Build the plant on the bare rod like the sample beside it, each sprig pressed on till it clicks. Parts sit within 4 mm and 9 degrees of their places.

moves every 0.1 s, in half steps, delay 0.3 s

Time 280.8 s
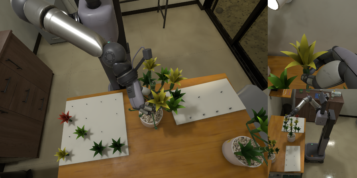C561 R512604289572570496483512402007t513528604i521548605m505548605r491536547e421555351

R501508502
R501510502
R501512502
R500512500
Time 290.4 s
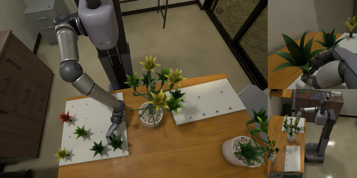C561 R465689267539550423411500455006t513528604i520546606m505548605r491535548e428610330

Re438564505
Re445566510
Re450570517
Re456570522
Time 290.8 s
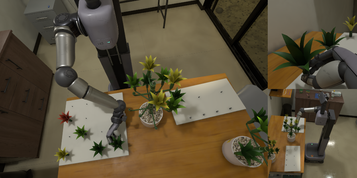C561 R465689267539550423411501455006t513528604i520546606m505548605r491536547e416621330

Re463572527
R501498502e469572532
Re476572537
Re484570541
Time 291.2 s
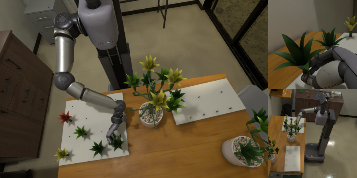C561 R465689267539550423411500455006t513528604i520546606m505548605r491536547e410630332

Re489568544
R498498501e495556539
Re497534525
hold
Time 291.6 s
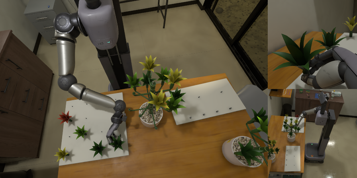C561 R465689267539550423411500455006t513528604i520546606m505548605r491536547e405645340

hold
hold
R510484497500494500500
R519470492500486500500
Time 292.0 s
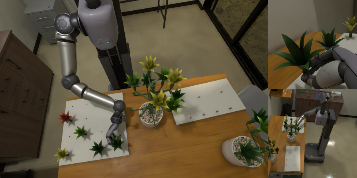C561 R465689267539550423411500455006t513528604i520546606m505548605r491536547e404649343

R530452487500476500500
R539444482502468499500
R546438481502462499500t502509497i498493497m500498499
R550434479503458500500e482466481
R552434482504456499500
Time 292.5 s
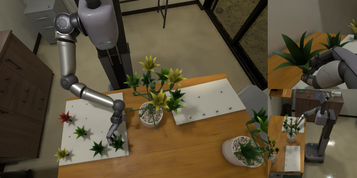C561 R467685266544550426414500449006t513528604i520546606m505548605r491536547e403647342

R552436482504454499500
R549440487506454498500
R545442490506456501500
R543444494507456499500
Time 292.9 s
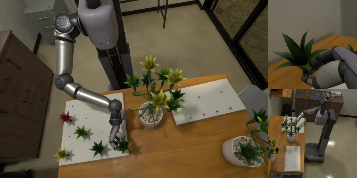C561 R477673262563551442431502428006t513528604i520546605m505548605r491536547e400639337

R543446497508456501500
R543448499508456501500
R544448501508456501500e506448482
R543450507507456502500
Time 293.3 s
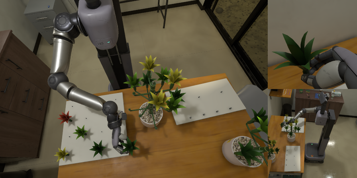C561 R486663261576553463453506412006t513528604i520546605m505548605r491536547e398631334

R544454514507454502500
R540458522504456502500
R539460530504456502500
R538462536504456502500
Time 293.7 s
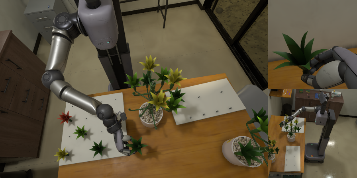C561 R494655262582555487478510403006t513528604i520546605m505548605r491536547e400621330

R540462538503456500500
R540466538501458502500
R538472539501462502500
R534480534501468502500
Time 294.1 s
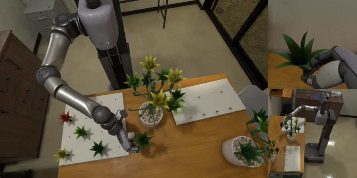C561 R500649266582556508501512401006t513528604i520546605m505548605r491536547e402614329

R529488528500476500500
R519492518500486500500
hold
hold
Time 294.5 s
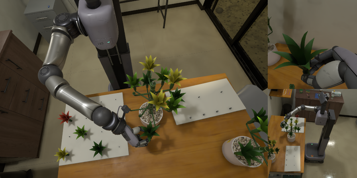C561 R507643274577557529526513404006t513528604i520546605m505548605r491536547e407614328

hold
R510502510501500502500
R519506518
R524506524501500502500
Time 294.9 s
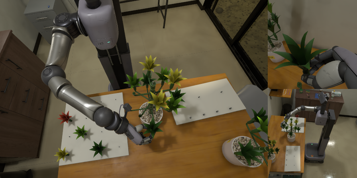C561 R508643275576556532530513405006t513528604i520546605m505548605r491536547e408614328

R523506523501500502500
R518506519
R513506513501500502500
hold
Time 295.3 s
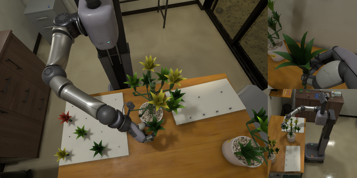C561 R511644278576557533530514406006t513528604i520546605m505548605r491536547e409614328

hold
hold
R500502503
R501504504502500499500
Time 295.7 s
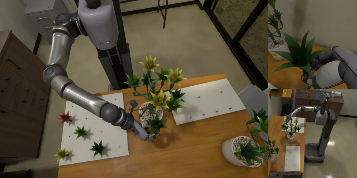C561 R513645279575557533530515406007t513527604i520546605m505548605r491536547e410613328

R501508504
R501508502
R501508502
R501508502
R501508502
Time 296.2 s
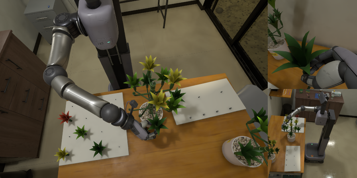C561 R513646280575557533530516406007t513527604i520546605m505548605r491536547e410614328

R501510502
R501510502
R502508503
R502506503
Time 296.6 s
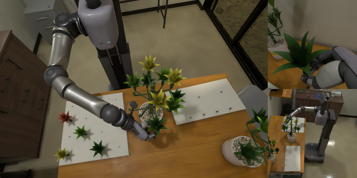C561 R513648279576556533530516406007t513527604i520547605m505548605r491536547e410615329

hold
R500500503
hold
hold
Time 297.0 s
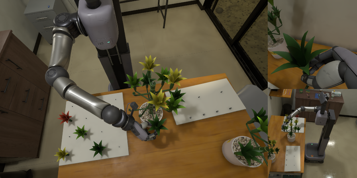C561 R513649279576556533530516406007t513527604i520547606m505548605r491536547e411616329

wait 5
R504508502t502515496i497490496m500496499
R507520499t503519494i497488495m500494498
R510526500t503519493
R507528499i498487494
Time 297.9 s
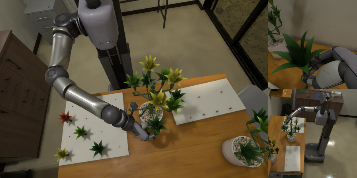C561 R513650279576556533530516406007t513528604i520547606m505548605r491536547e410616329

R507526499t502518493m500494497
R507526499
R507524499
hold
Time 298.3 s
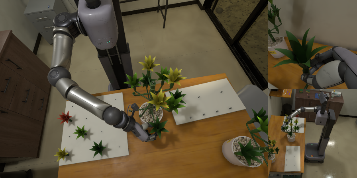C561 R514652279576556533530515406006t514528604i520547606m505547605r491536547e412618329

Rt499518493m499496498
hold
hold
R503498508
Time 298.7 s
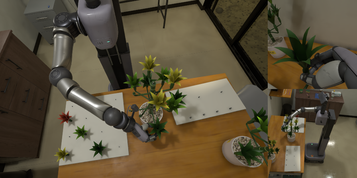C561 R514653278576556533530515406006t515528604i520546605m505547604r491536547e413619329

R499480511t499514495i497491496m500497499
R499478511t500505499i499497499m500499500
Rt501499500i501500500m500500499
Rt502497500i501501500m500501499
Rt501496500i500503500m500502500
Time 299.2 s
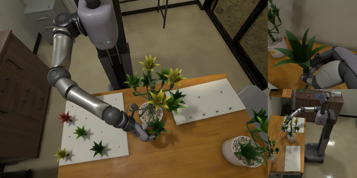C561 R513651279576556533530515406007t514528604i520547605m505548604r491536547e412618329

Rt501495500i500503499m500503500
Rt499497500i500508499m500506500r500499504
Ri499508499m500507501r500498505
Rt498500500i499505500m500504501r500498506
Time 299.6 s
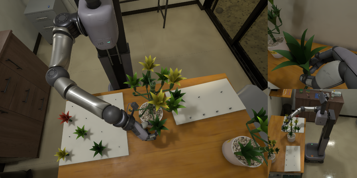C561 R513650280576556533530516406014t515524604i521551606m505551604r491536547e411616329

Rr500499504
R498496501t499496501i500503501m500504501r500500503
R488492497m500504500
R472488494500502500500
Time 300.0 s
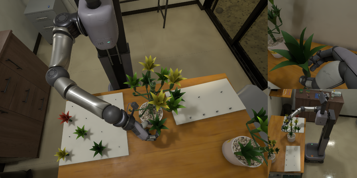C561 R513651280576556533530516406022t513522604i520557605m505556605r491534553e411616329

R455496497498510501500r500500501
R439508507498518501500
R425524521499528498500e413484510
R415536534499536498500e405512519
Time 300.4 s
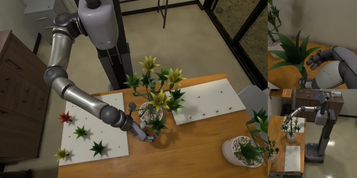C561 R511649279576556533529516406028t513519605i520560606m505560605r491534555e409616329

R410544540499540498500
R408546542498544497500
R407548540498546497500
R408550542495546497500
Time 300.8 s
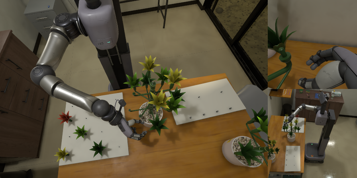C561 R495655283581557516509515402029t513519605i520560606m505560605r491534555e391616331

R408552545493544498500
R409554546493544498500e439566565
R410554548492544499500
R412552546492546499500
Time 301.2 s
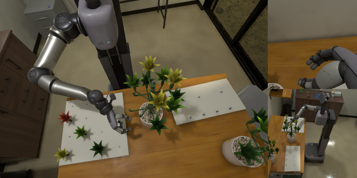C561 R478664289583556492482513402029t513519605i520560606m505560605r491534555e376628341

R413546545492544499500
R412544544494544499500
R415546547493544501500
R416548551494546502500
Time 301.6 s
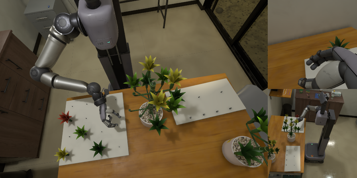C561 R462674296578554468457509410029t513519605i520560606m505560605r491534555e368637352

R421548552494544502500e483530546
R422546546494544502500
R426540532494544502500
R427534517496546501500
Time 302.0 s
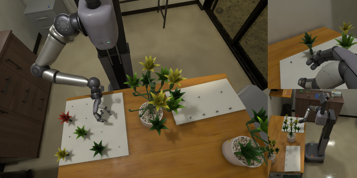C561 R446682304566553446434505425029t513519605i520560606m505560605r491534555e363641360

R429526500497546502500
R429520487497546502500
R430514476497544502500e507512505
R434512471497544502500e510512503
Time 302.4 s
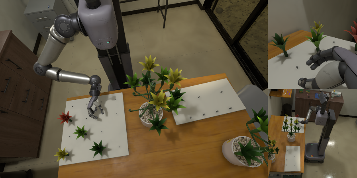C561 R432688307548551429416503445029t513519605i520560606m505560605r491534555e362645365

R437510465500542503500e512512499
R443508463500538503500
R457506465498530501500
R469504471498522501500
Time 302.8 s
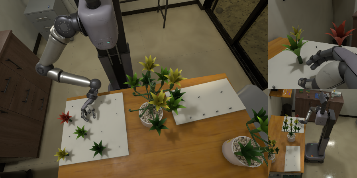C561 R419691302527550418405501469029t513519605i520560606m505560605r491534555e363647365

R485502481
R494500492500506500500
hold
hold
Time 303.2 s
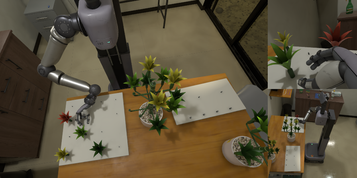C561 R412692297514550415401500484029t513519605i520560606m505560605r491534555e365648364

hold
hold
R503500500
R504500499
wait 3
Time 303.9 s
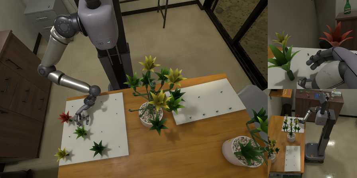C561 R412692297513550415401501485029t513519605i520560606m505560605r491534555e365648364

R505506481
R508514461
R509518447
R509518447
R508516455
